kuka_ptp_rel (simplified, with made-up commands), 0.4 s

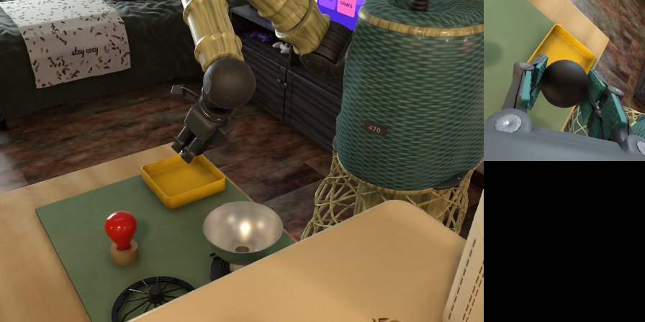R joints 139 26 44 109 -60 -99 -35, 628 -215 178, -20 -57 -80, -98 5 21, 56. Torso joints 424. Camera 1309 424 731, -67 -51 -54, -61 79 1

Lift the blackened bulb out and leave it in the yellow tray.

PTP_REL {A1 0.44, A2 -2.22, A3 -7.14, A4 3.77, A5 -2.08, A6 1.94, A7 18.71}
GRIP(53.3)
